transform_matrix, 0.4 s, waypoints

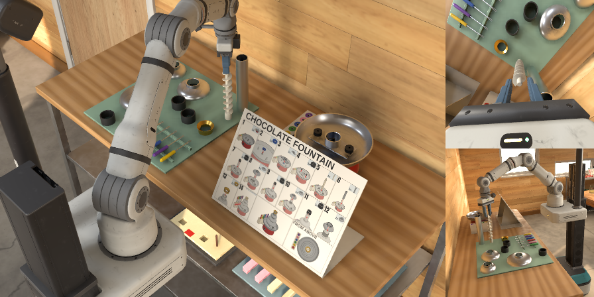R 676 255 226, 0 0 -100, 76 65 0, 32. Base. Camera -453 -906 1384, 50 53 -68, 71 -71 -3
matrix: -0.649 0.761 0.005 0.676 0.761 0.649 0.002 0.255 -0.002 0.005 -1.000 0.226; gripper: 0.032
base: 0.000 0.000 0.000

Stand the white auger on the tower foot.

matrix: -0.649 0.761 0.006 0.676 0.761 0.649 0.002 0.255 -0.002 0.006 -1.000 0.222
